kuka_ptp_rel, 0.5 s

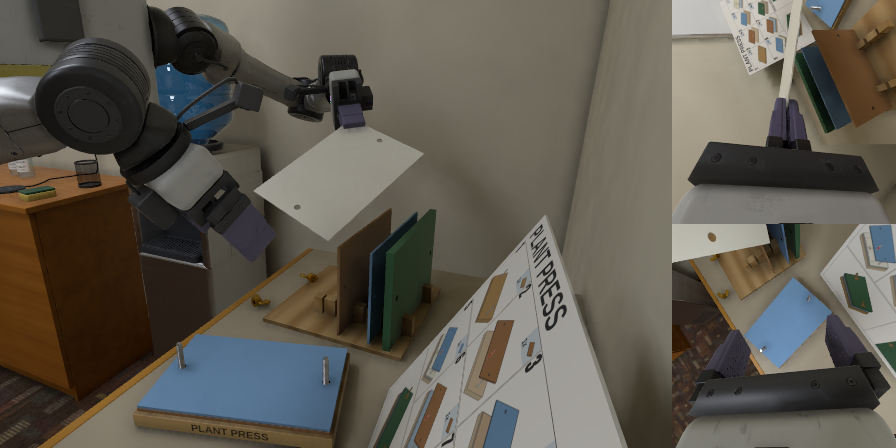R joints 62 17 -62 85 -97 73 -34, 560 45 245, -3 62 -79, 100 2 -2, 94. L joints -32 66 33 136 73 -43 84, 408 366 323, 75 -44 -50, -36 36 -86, 2. Torso joints 413. Base. Camera 959 -150 392, -72 62 -32, 65 76 0

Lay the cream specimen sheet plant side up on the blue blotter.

L: PTP_REL {A1 2.09, A2 -1.63, A3 -12.34, A4 2.08, A5 -22.60, A6 14.99, A7 -17.78}
L: GRIP(0.0)
